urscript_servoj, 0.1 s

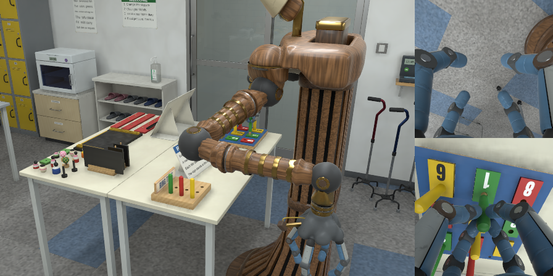R joints 99 92 -115 103 86 -65 -51, 426 -701 903, 1 0 -100, 56 83 1, 15, tips 0 -18 178, 17 0 178, 0 17 178, -18 0 178. L joints 71 80 92 105 -79 -91 -10, -225 736 996, 0 0 -100, 97 -23 0, 80, tips 0 49 179, 49 0 179, 0 -50 179, -50 0 179. Torso joints 384. Base. Camera -312 1719 1755, 37 -85 -37, -92 -40 1
servoj([1.7299, 1.6087, -2.0060, 1.8024, 1.5031, -1.1260, -0.8913]) # right
rq_move(235) # right
set_thumb([0.000, -0.018, 0.178]) # right
set_index([0.017, 0.000, 0.178]) # right
set_middle([0.000, 0.017, 0.178]) # right
set_ring([-0.018, 0.000, 0.178]) # right
servoj([1.2386, 1.3923, 1.6071, 1.8407, -1.3864, -1.5807, -0.1673]) # left
rq_move(151) # left
set_thumb([0.000, 0.049, 0.179]) # left
set_index([0.049, 0.000, 0.179]) # left
set_middle([0.000, -0.050, 0.179]) # left
set_ring([-0.050, 0.000, 0.179]) # left
set_torso([0.384])
set_base([0.000, 0.000, 0.0000])

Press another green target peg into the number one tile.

servoj([1.7269, 1.6116, -2.0151, 1.8015, 1.5031, -1.1161, -0.8896]) # right
rq_move(254) # right
set_thumb([0.000, 0.003, 0.165]) # right
set_index([-0.012, -0.001, 0.158]) # right
set_middle([0.000, -0.012, 0.159]) # right
set_ring([0.012, 0.000, 0.158]) # right
servoj([1.2386, 1.3911, 1.6085, 1.8401, -1.3849, -1.5796, -0.1670]) # left
set_thumb([0.000, 0.049, 0.180]) # left
set_middle([0.000, -0.049, 0.179]) # left
set_ring([-0.049, 0.000, 0.179]) # left
set_torso([0.385])
set_base([0.000, 0.000, 0.0001])
